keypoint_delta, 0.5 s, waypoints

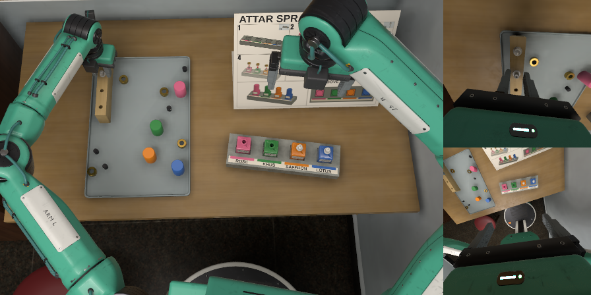R 147 783 376, -1 100 0, 99 1 -11, 110. L -338 1261 648, 0 100 -1, 99 0 -12, 28. Base. Camera 1344, 0 95 32, 100 0 0

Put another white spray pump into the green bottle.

R500500500501500499501500499 L500501500476500503526500497 B500500500
